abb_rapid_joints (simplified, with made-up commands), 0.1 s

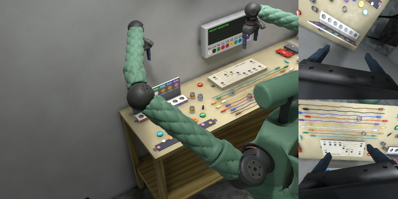R joints 165 75 -133 114 117 -111 37, 534 -513 330, 0 0 -100, 0 100 0, 110. L joints 129 21 -112 71 125 -97 45, 861 81 377, 0 0 -100, 0 100 0, 110. Torso joints 443. Base. Camera -344 1034 1279, 62 -50 -61, -69 -71 -12
T_ROB_R: MoveAbsJ [164.7,75.4,-132.6,113.5,117.0,-111.4,36.7], v10, fine, tool0;
T_ROB_R: g_MoveTo 110.0;
T_ROB_L: MoveAbsJ [129.2,21.5,-111.6,71.0,125.4,-97.0,44.7], v10, fine, tool0;
T_ROB_L: g_MoveTo 110.0;
Set_torso [443.1];
Set_base [0.0,0.0,0.0];

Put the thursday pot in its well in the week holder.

Set_base [6.4,18.9,-0.4];
